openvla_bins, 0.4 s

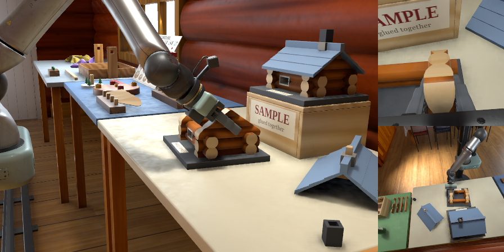R 104 3 934, 73 57 37, 29 23 -93, 29. Base. Camera 317, 1 -97 -25

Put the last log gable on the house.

128 129 128 128 128 128 102 128 128 128
